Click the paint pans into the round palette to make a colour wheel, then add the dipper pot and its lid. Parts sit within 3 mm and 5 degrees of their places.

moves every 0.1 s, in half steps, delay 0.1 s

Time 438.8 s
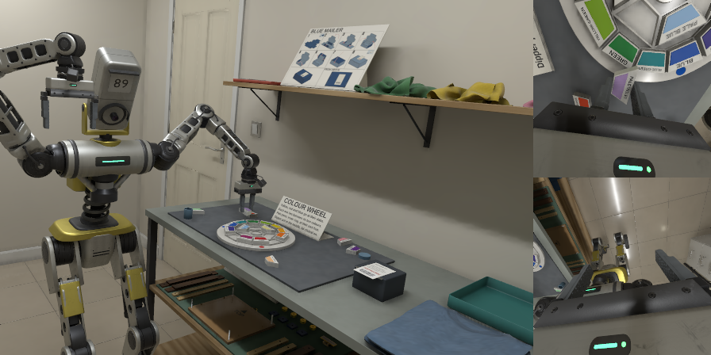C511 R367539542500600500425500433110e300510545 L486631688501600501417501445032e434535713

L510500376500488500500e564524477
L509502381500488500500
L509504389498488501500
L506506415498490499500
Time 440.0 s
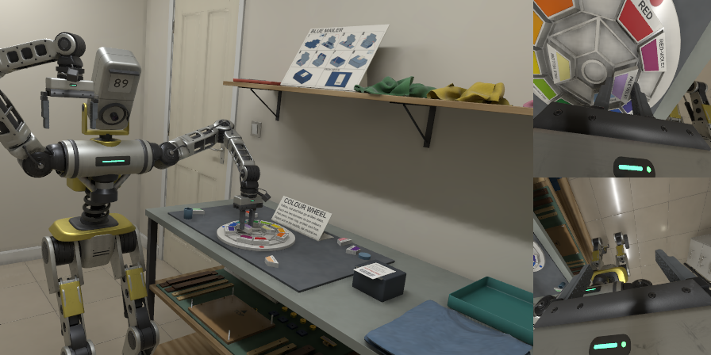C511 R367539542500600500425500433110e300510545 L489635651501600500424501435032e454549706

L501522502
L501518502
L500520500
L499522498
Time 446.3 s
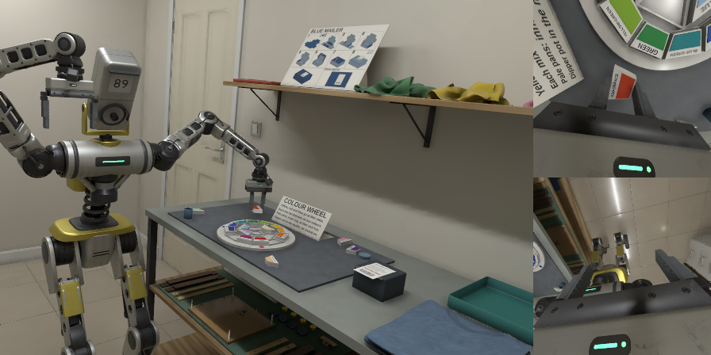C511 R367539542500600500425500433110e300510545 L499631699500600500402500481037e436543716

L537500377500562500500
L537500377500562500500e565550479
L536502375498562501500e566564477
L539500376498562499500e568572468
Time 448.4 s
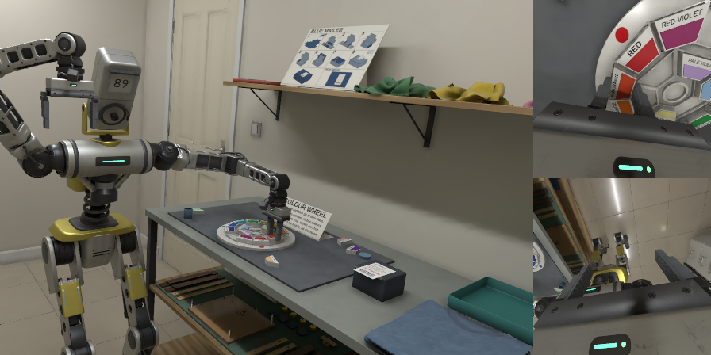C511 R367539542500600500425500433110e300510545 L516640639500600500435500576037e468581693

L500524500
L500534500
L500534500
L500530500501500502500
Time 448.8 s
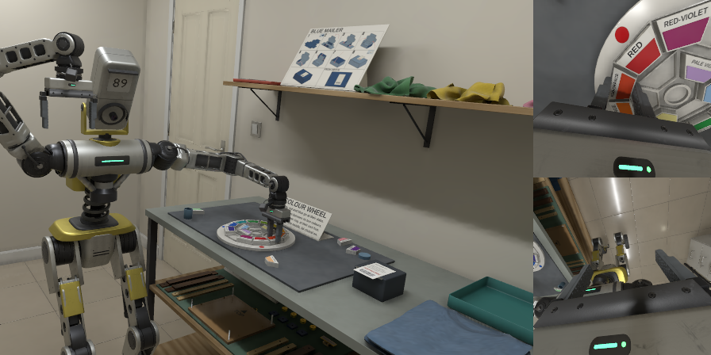C511 R366539542501600500426500433110e300510545 L516640639501600500435501576037e468581693

L500514500
L500500500
L500496500
hold
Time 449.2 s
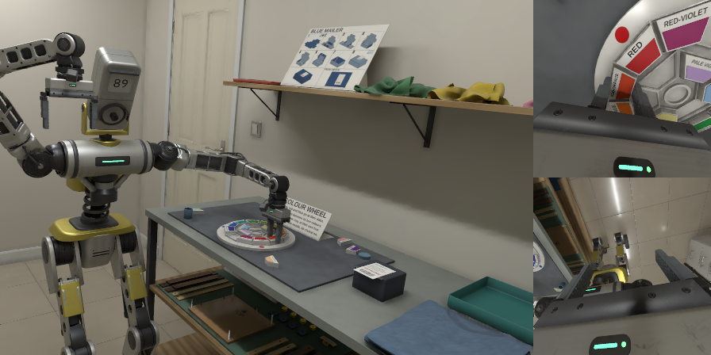C511 R367539542500600500425500433110e300510545 L516640639500600500435501576037e468581693

hold
L500496500500500500510
L500496500500500500509
hold
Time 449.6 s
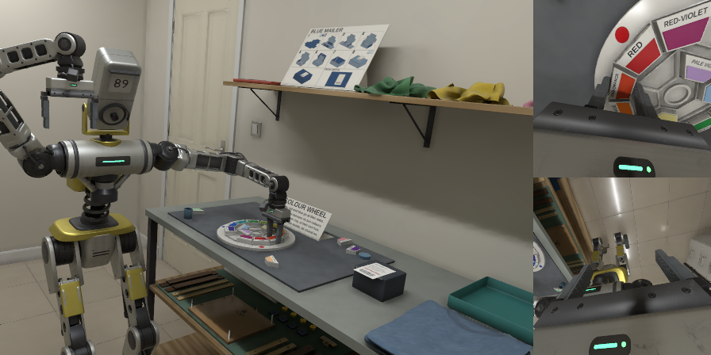C511 R367539542500600500425500433110e300510545 L517640640501600499435501576046e468581693

L499500498501500502500
hold
L500500500
hold
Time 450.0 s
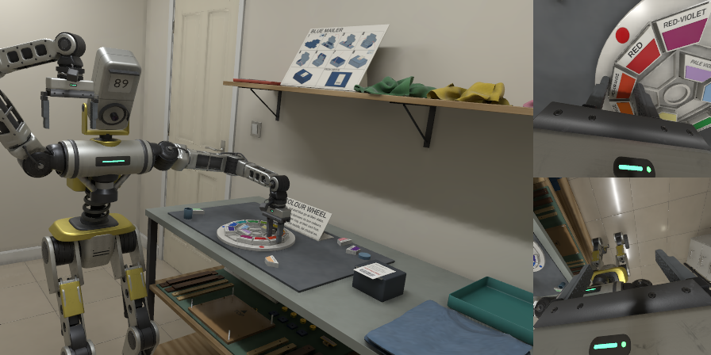C511 R367539542500600500425500433110e300510545 L516639639500600500435500576046e468581693

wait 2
L500480500
L499460498500498500505
L499462482500486500500
L498480459500468500500
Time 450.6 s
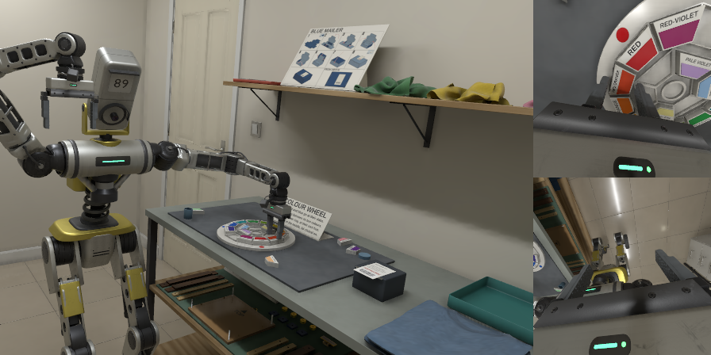C511 R367539542500600500425500433110e300510545 L516634639500600500433500575051e469581692

L498492428500446500500
L497494405500428500500
L496496393500420500500
L496500393500416500500
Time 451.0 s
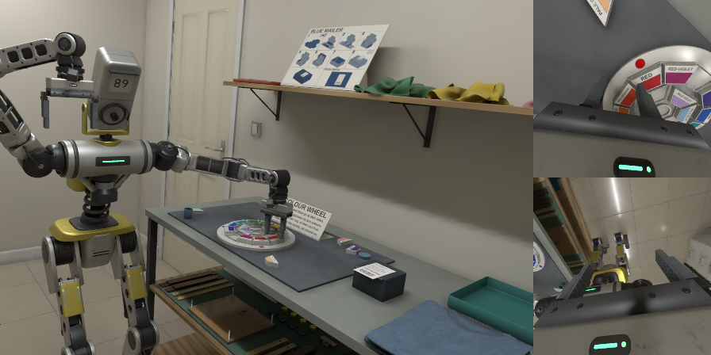C511 R367539542500600500425500433110e300510545 L516632622500600499408500539051e474589677

L494510395500418500500
L495520404500426500500
L497528426500442500500
L498530451499462498500
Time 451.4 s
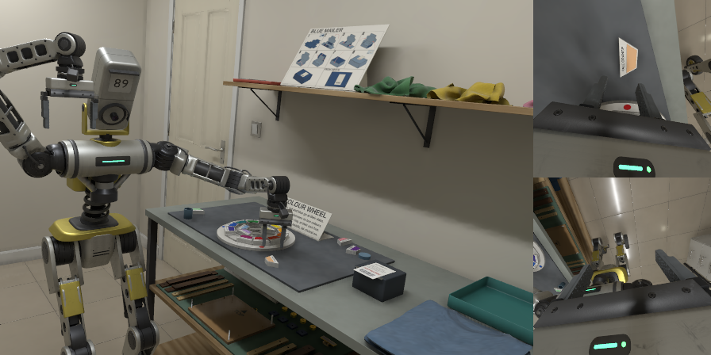C511 R367539542500600500425500433110e300510545 L515635600499600500401499483051e476594658

L500520477499480498500
hold
L500500500500500500500
L500500500
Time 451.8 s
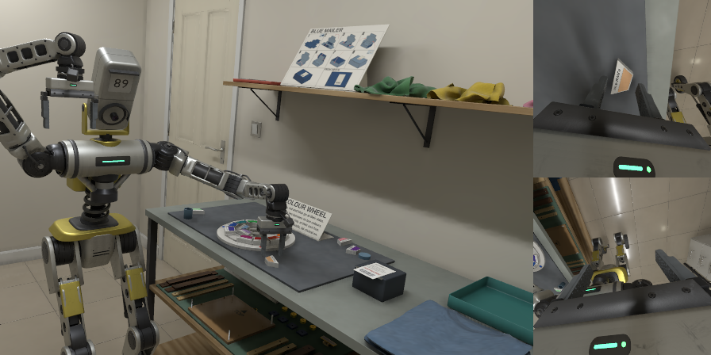C511 R367539542500600500425500433110e300510545 L515638596500600500405500470051e476596655

hold
L500502500
L500514500
L500528500
L500528500
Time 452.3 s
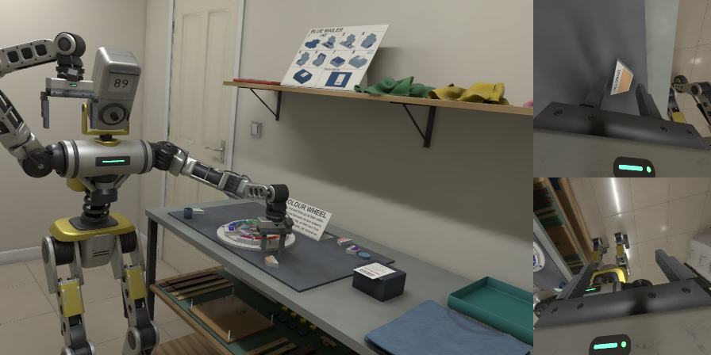C511 R367539542500600500425500433110e300510545 L515640596500600500404500470051e475597655

L500520500
hold
hold
L500500500500500500460
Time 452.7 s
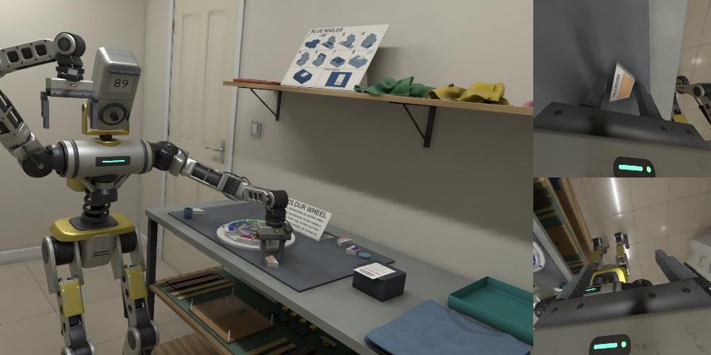C511 R367539542500600500425500433110e300510545 L515644596500600500404500471051e475597655

L501500502500500500460
L501500502500500500461
hold
hold
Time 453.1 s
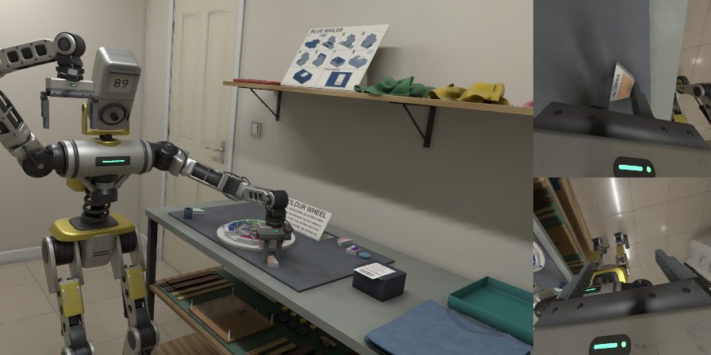C511 R367539542500600500425500433110e300510545 L515644596500600500404500471032e475597656

hold
L500478500
L499454502
L497446520500506500500
L498454544500514500500
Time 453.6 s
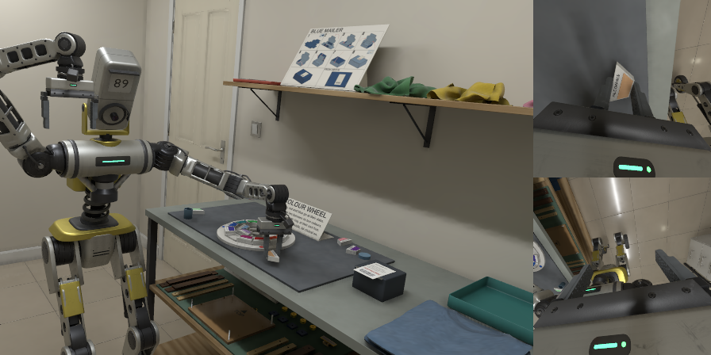C511 R367539542500600500425500433110e300510545 L514636597500600500404500472032e476595657

L497466576500524500500
L496478601500530500500
L496490614501534502500
L494496616501536502500
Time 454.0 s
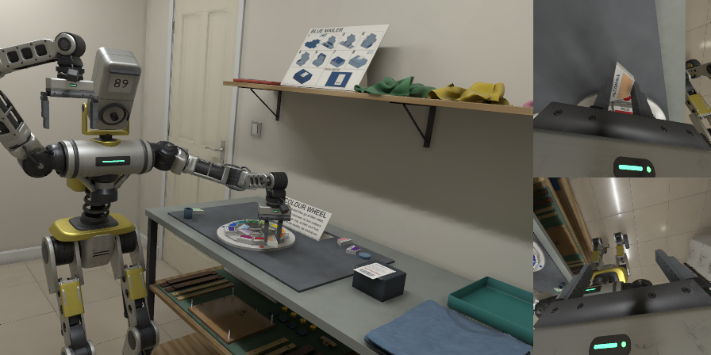C511 R367539542500600500426500433110e300510545 L514631618500600500400500493032e474589677

L494500616501536502500
L494500616500536500500
L494502614500534500500
L495502604500532500500
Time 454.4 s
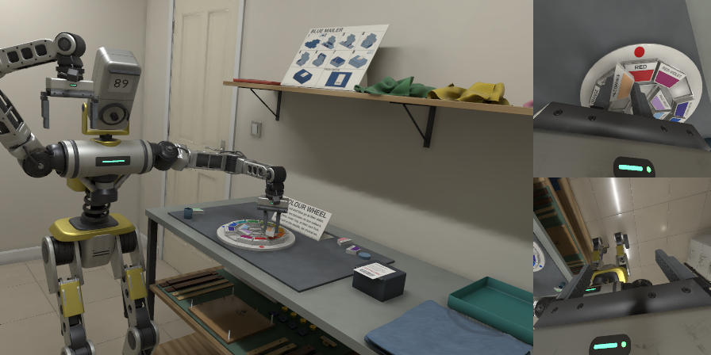C511 R367539542500600500425500433110e300510545 L512631643500600500402501520032e466575698

L496504580501524502500
L499506552501516502500
L500514527500508500500
L500520508
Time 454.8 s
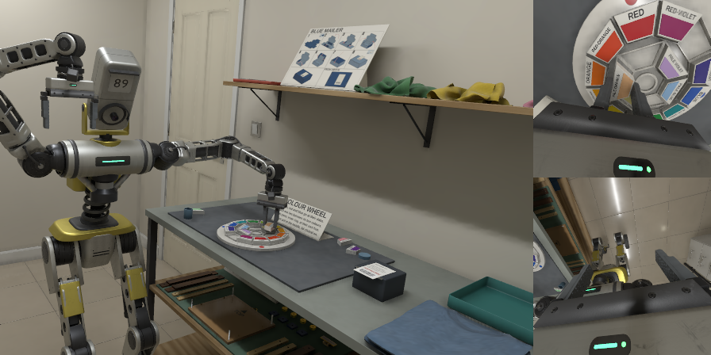C511 R367539542500600500425500433110e300510545 L512633655500600500406500533032e460564704

L500514500
hold
hold
hold
L499512498
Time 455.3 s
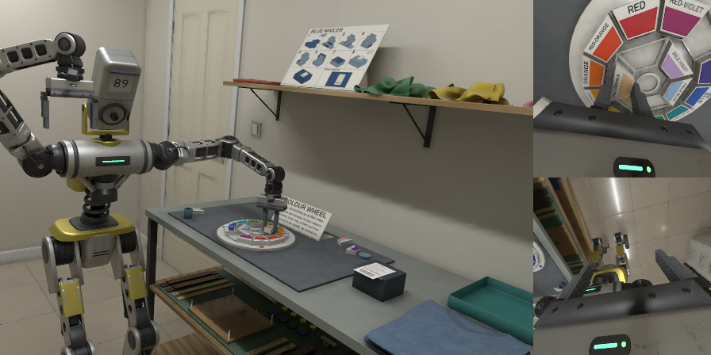C511 R367539542500600500425500433110e300510545 L512635655500600500406500533032e460565704

L499522498
L499522498
L500516500
L500518500
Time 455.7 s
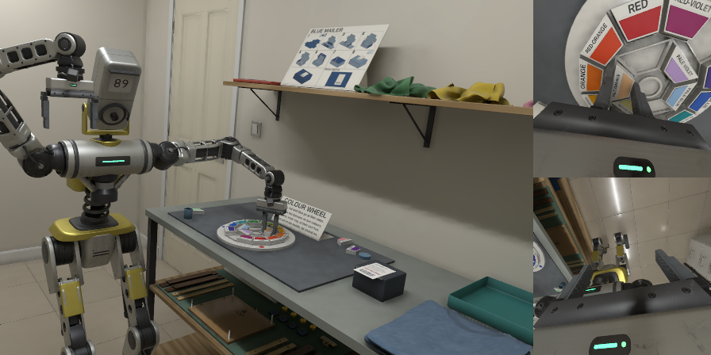C511 R367539542500600500425500433110e300510545 L512639655500600500406500533032e461566703

L500522500
L500524500
L500534500
hold
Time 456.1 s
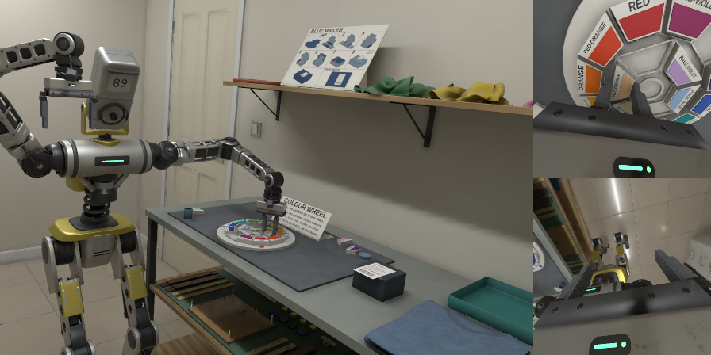C511 R366539542501600500426500433110e300510545 L512640655501600500406501533032e461566703

L498532501
L498516501
L500500500
L500496500
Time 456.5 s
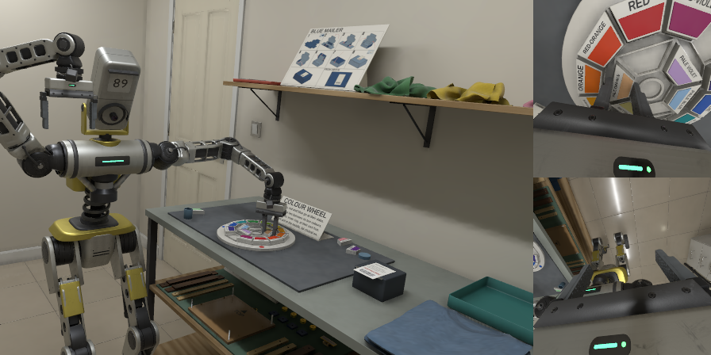C511 R367539542500600500425500433110e300510545 L512640655500600500406501533032e461566703

hold
hold
L500494500500500500510
L500494500501500502509
hold
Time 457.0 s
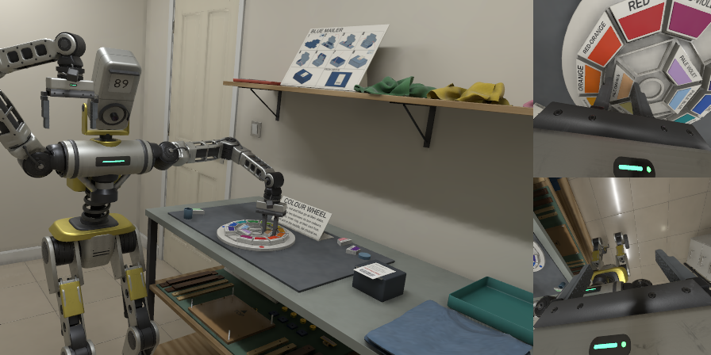C511 R367539542500600500425500433110e300510545 L512640655501600500406501533042e461566703

hold
hold
hold
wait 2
L500478500
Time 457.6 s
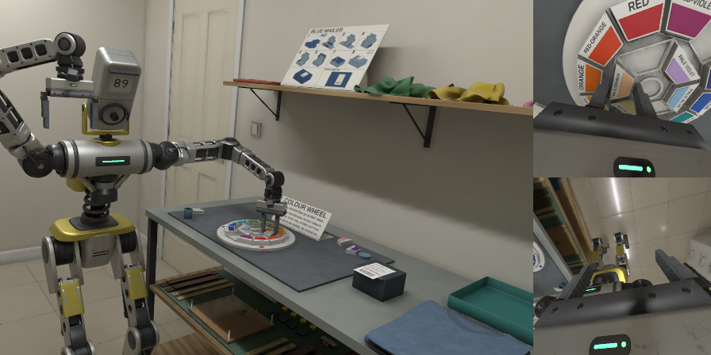C511 R367539542500600500425500433110e300510545 L512639655500600500406500533041e461566703

L500452500
L500426500
L500412500
L500414500
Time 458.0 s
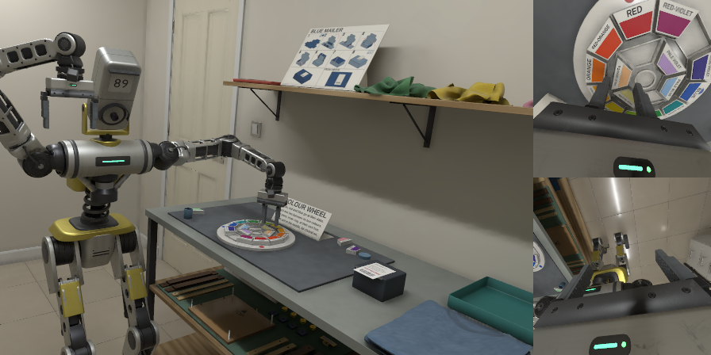C511 R367539542500600500425500433110e300510545 L512625655500600500406500533041e460563705

L500426500
L500448500
L500470500e502508499
L500486500e502508499
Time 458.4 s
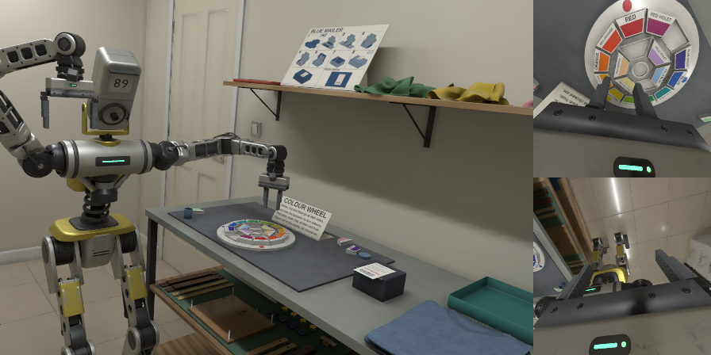C511 R367539542500600500425500433110e300510545 L512613655500600500406500533041e460563705

Le500502500
hold
hold
hold
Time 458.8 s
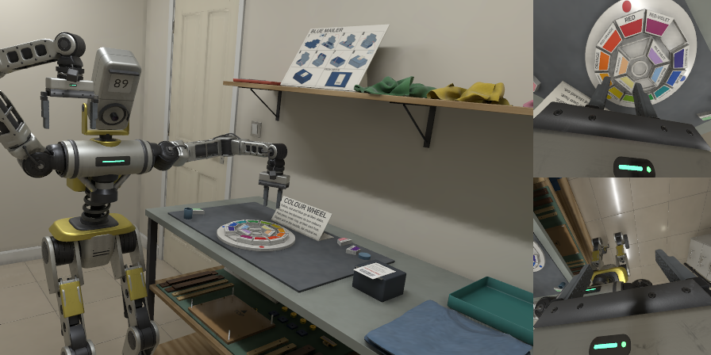C511 R367539542500600500425500433110e300510545 L512612655500600500406500533041e460563705

B504500500
B511500500
B520500501
B528500501
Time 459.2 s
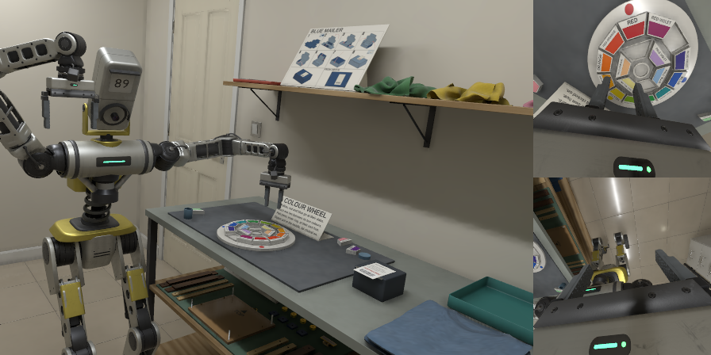C511 R370539539500600500426500433110e303510541 L514612652500600500406500533041e462563701

B536500501
B543500501
B549500502
B554500502
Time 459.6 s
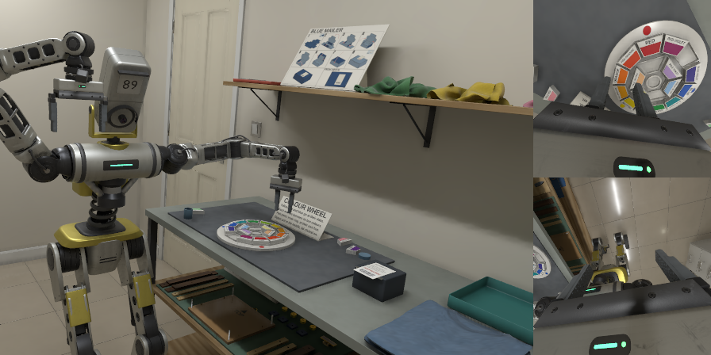C511 R383539526500600500426500433110e315510528 L526612639500600500405500532041e474563688

B559500502
B564500502
B567500502
B569500502
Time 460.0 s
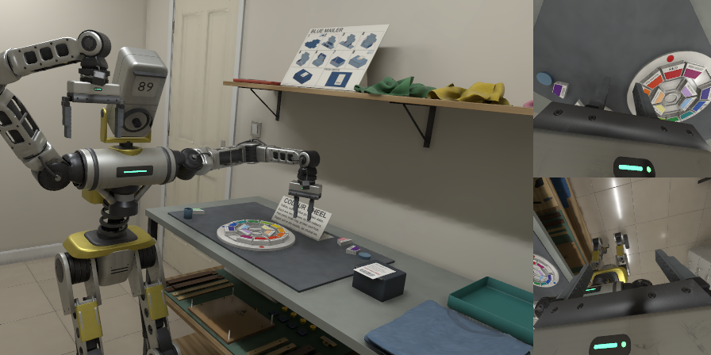C511 R402539505500600500426500432110e334510507 L545612620500600500405500532041e492563669

B570500502
B570500502
B569501502
B568501502
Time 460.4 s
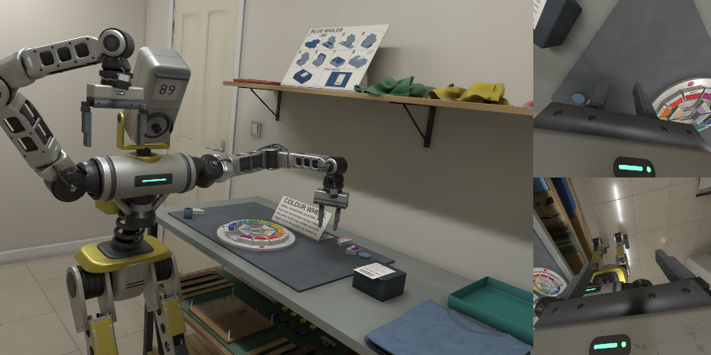C511 R423539483500600500427500432110e356510484 L565612598500600500405500531041e512563647

B566500502
B562500502
B557500502
B552500502
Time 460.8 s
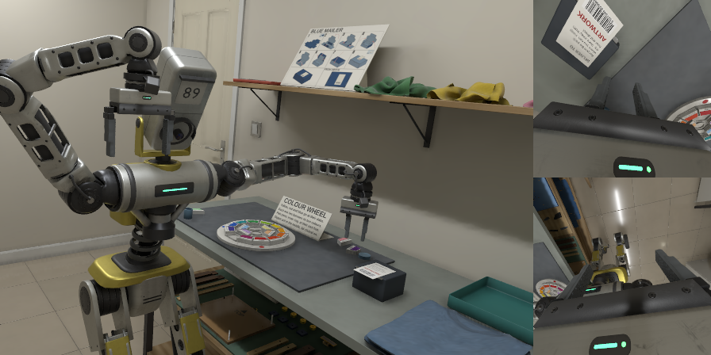C511 R442539463500600500427500432110e375510464 L584612579500600500405500531041e531563627

B547500502
B540500501
B533500501
B525500501
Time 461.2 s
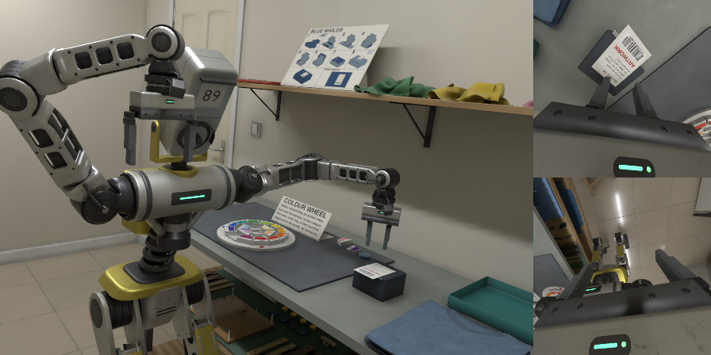C511 R455539449500600500427500431110e388510450 L596612566500600500405500530041e543563614

B517500501
B509500500
B502500502
B499500510
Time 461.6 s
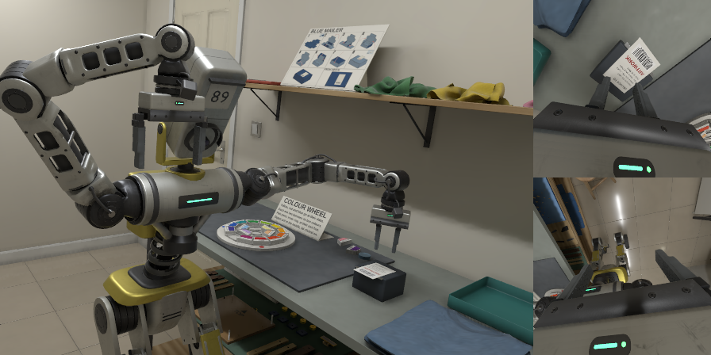C511 R459539446500600500428500431110e391510447 L599612563500600500405500530041e546563611

B500500522
B501500534
L501502502 B501500544
B500500553
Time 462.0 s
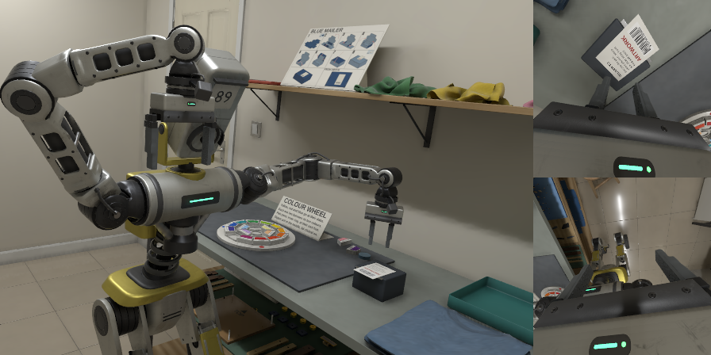C511 R466539448500600500434500425110e399510442 L595612578500600500402500521041e538563621

R501500502 B500500561
B500500568
L501500502 B500500573
B500500576
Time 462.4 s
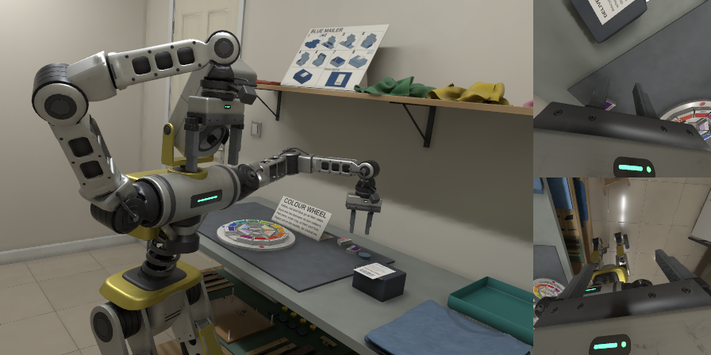C511 R483539454500600500451500413110e418510435 L583612608500600500400500501041e517563638

B500500578
B500500578
B500500576
B500500572
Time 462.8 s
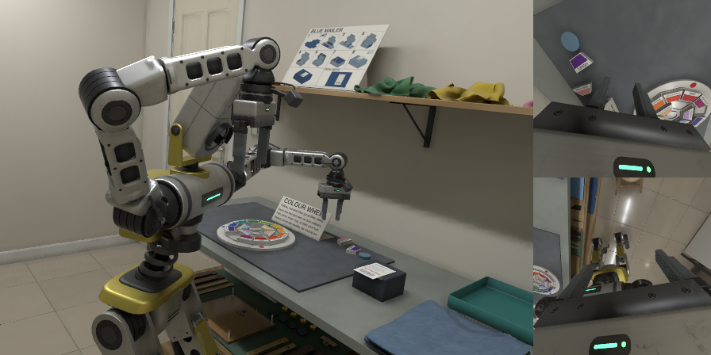C511 R499539465500600500473500404110e441510431 L560612638500600500403500477041e490563652

R500500500 B500500566
B500500559
B500500551
B500500542
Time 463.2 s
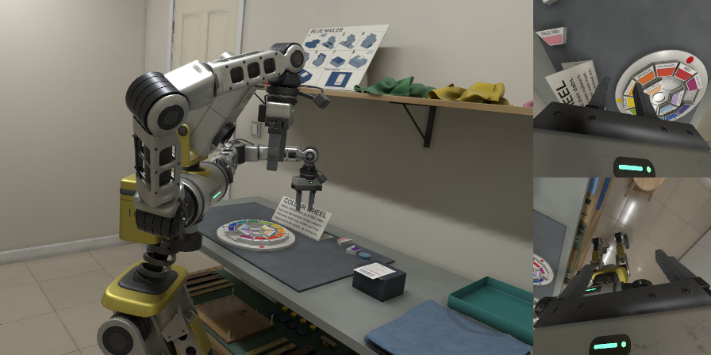C511 R510539477500600500491500400110e459510433 L538612658500600500408500460041e467563658

L501500498 B500500531
R499500498 B500500520
hold
L502500499
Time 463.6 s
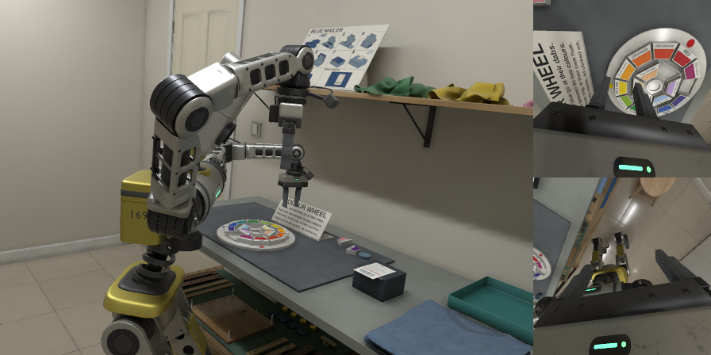C511 R514539481500600500498500400110e466510434 L530612664500600500411500454041e458563659

hold
hold
L500500500
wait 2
L486500508500482500510
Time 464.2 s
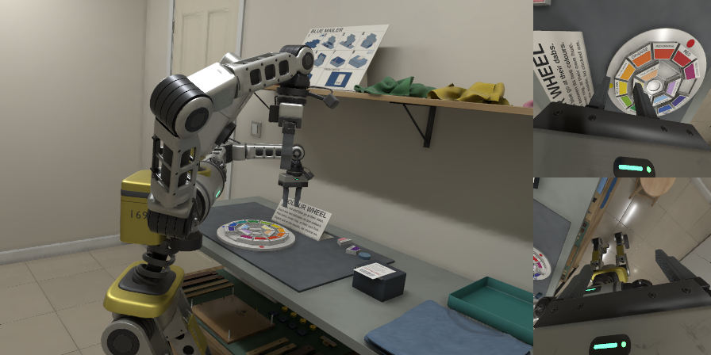C511 R514539481500600500497500400110e466510434 L530612663500600500411500454041e459563659

L468502518500460500500
L446502528500434500500
L432504537500414500500
L423506543500402500500
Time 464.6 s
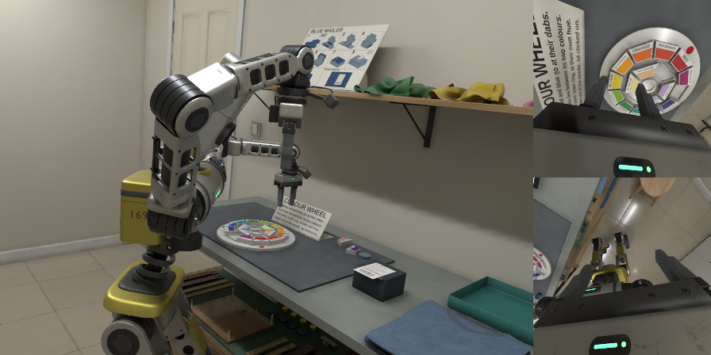C511 R514539481500600500497500400110e466510434 L522613668500600500434500425051e449553657

L420508546500400500500
L420510546500398500500e447462474
L419510544500398500500e453468474
L419512544500398500500e459470474
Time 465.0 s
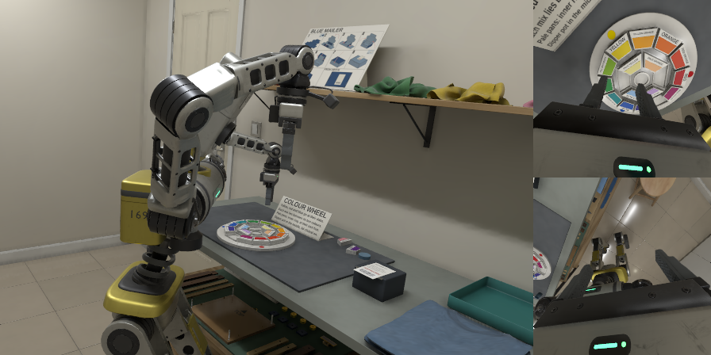C511 R514539481500600500497500400110e466510434 L505615678500600499504499400051e438543651

L419512544501398502500e468472476
L419514544501398502500
L419514544501398502500
L420516546502398499500
